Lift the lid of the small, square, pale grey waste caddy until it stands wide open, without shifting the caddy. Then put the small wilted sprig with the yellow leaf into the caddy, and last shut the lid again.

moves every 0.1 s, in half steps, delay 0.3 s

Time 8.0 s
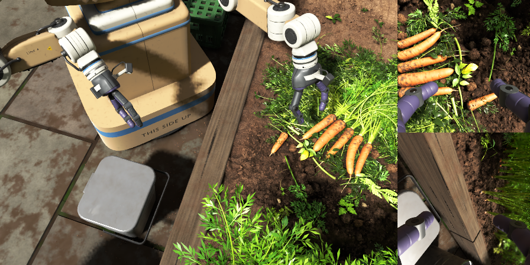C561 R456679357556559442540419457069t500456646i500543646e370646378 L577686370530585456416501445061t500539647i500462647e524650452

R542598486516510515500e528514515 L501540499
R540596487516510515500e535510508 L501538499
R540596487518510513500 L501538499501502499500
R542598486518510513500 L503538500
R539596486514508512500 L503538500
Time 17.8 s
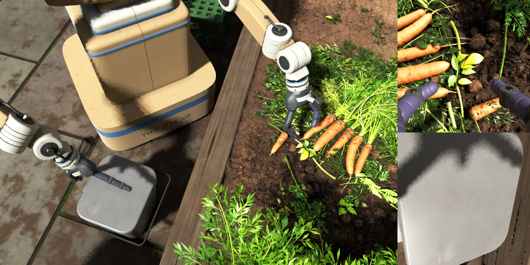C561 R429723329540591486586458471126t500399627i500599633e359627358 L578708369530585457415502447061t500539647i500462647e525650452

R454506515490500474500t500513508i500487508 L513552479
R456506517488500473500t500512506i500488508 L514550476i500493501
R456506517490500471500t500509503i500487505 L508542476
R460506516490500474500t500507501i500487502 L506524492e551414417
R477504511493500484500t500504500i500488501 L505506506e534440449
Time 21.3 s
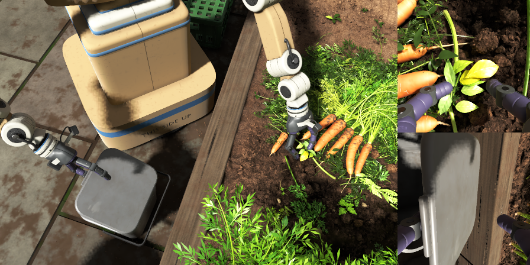C561 R429707330564574478570432476079t500451646i500548647e343621365 L583727361531585457416503446039t500534646i500479646e539630428

R586444472508500520500 Le500498497
R587454470506500519500
R586468472506500519500
R580478474505500517500
R569486480505500514500
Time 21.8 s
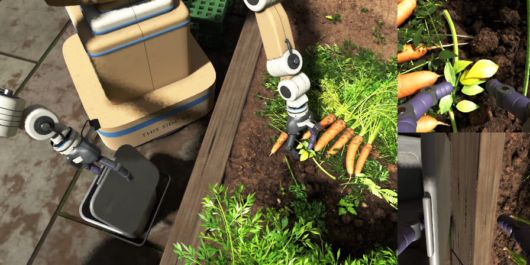C561 R447690324550585483580447472079t500451646i500548647e360618350 L583728361531585457416503446038t500534646i500480646e539629427

R561490481504500510500
R553496483501500507500 L498494504500498497500
R544498486
R533498491
R523498492
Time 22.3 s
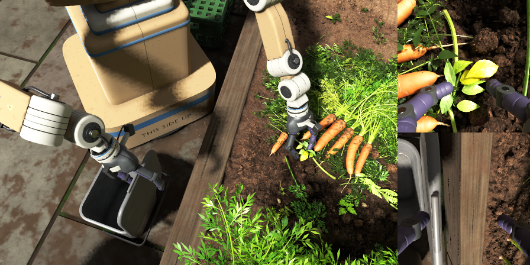C561 R467686317539591487586459470079t500452646i500548647e389614343 L583728361531585457416503446038t500534646i500480646e539629427

hold
R503498500 L500494506
hold
hold
hold
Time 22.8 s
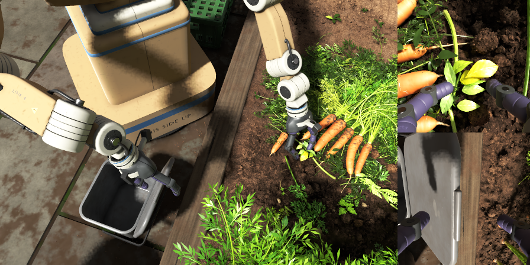C561 R475686314537592487587461470079t500452646i500548647e400612344 L583728361531585457416503445038t500534646i500480646e539629427

hold
hold
R500498503
hold
hold
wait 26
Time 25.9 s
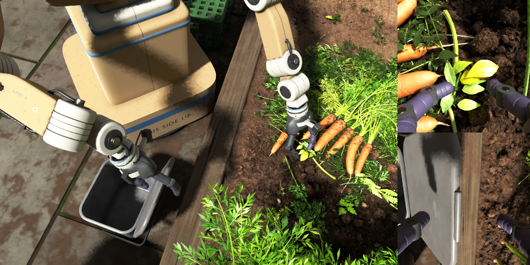C561 R475686314537592487587461470079t500452646i500548647e400612344 L583728361531585457416503445038t500534646i500480646e539628427

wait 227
R487470507500500497500t500504500i500495500 L499486499e465548530
R477442513499500496500 L501474501e447570549
R479436530497506494500t500504500 L496454504e442568552
R491448558497514494500t500503500i500495500 L480438505i500504499e445548541
R502468581497520494500t500504500 L462434500t500496500i500505499e444538533
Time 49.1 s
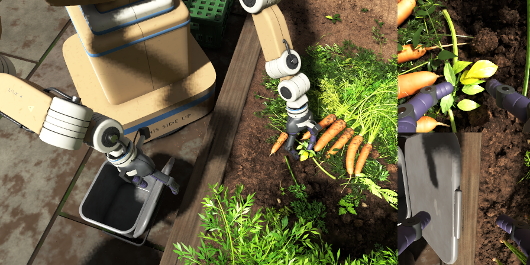C561 R473683315538591487587460470075t500454646i500546647e398612344 L583727361531585458416504446036t500533645i500480646e537632429

R513482587497522494500t500501500i500499500e510510505 L446444498e447528522
R520492594499524496500t500505500i500493499e530494500 L435458498500500500500i500506499
R521492596499526496500t500501500i500499500e548476496 L428468496t500496499
R516494576500520497500t500504500i500494500e547476497 L442478497
R507496537t500501500i500502500e527488499 L469488499
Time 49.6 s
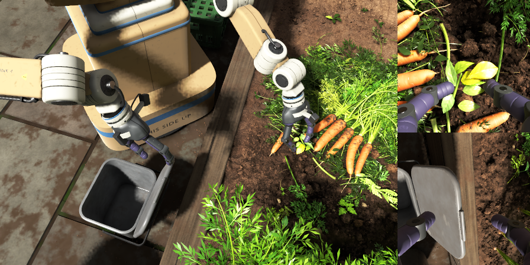C561 R473674332540589478579454460065t500458646i500540647e391613343 L575713361532585457417504445034t500531646i500481646e522645440

Rt500500501e507498499
Rt500499500
R499496501500500500500i500501500
R499496501
hold
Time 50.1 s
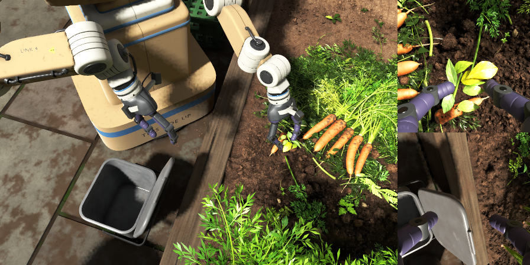C561 R476673344539588473573453451060t500461646i500538646e399609343 L566710361532585458416504445033t500531646i500481646e514648443

L500498500e515500505
Le539504518
Le559504527
Le564500528
Le564494522
Le565488516
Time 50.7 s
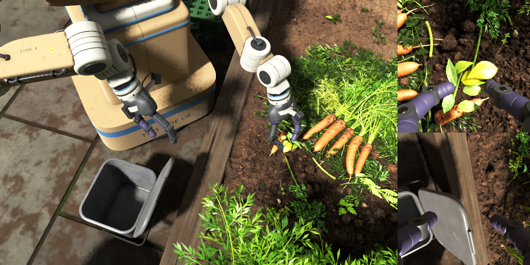C561 R475673344539588474573453451062t500461646i500539646e399609343 L566710360532585458417504445033t500531646i500482646e517648445

Le566482509
L500496500e565476502
Le561470495
Le557466491
Le554462485
